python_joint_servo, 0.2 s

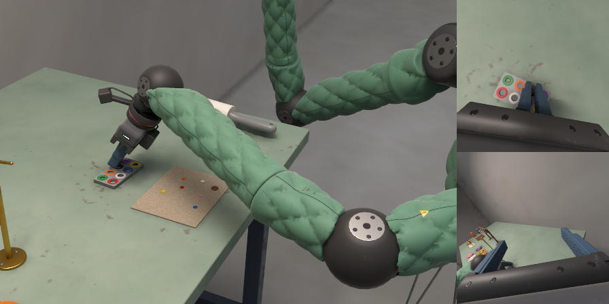R joints 20 50 48 128 -121 88 16, 540 -686 367, 98 -9 -18, -12 -98 -16, 110. L joints 79 -7 -77 73 -122 77 37, 821 -408 24, 37 -32 -87, -66 -75 0, 9. Torso joints 474. Camera 1101 671 683, -39 -78 -50, -90 42 5
right.servo_j([0.348, 0.878, 0.832, 2.233, -2.114, 1.542, 0.279])
right.gripper.move(0.110)
left.servo_j([1.383, -0.128, -1.338, 1.268, -2.137, 1.336, 0.642])
left.gripper.move(0.009)
torso.move(0.474)

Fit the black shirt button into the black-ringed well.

left.servo_j([1.384, -0.129, -1.342, 1.269, -2.141, 1.336, 0.644])
left.gripper.move(0.016)
